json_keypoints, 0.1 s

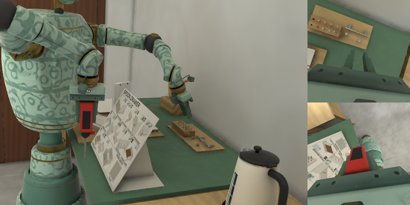R 328 -272 251, -5 5 -100, -85 -53 2, 42. L 575 197 172, 32 31 -90, 71 -70 1, 26. Base. Camera 868 -1243 644, -29 92 -28, 95 32 7
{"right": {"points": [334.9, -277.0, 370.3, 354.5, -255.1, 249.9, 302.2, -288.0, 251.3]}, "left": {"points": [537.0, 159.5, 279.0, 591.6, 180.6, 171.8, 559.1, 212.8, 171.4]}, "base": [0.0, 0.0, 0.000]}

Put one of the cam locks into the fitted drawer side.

{"right": {"points": [334.9, -277.1, 371.1, 350.2, -257.8, 250.8, 306.3, -285.5, 252.0]}, "left": {"points": [544.6, 168.0, 225.2, 610.6, 196.6, 126.4, 579.6, 230.2, 126.0]}, "base": [0.3, -0.1, 0.000]}
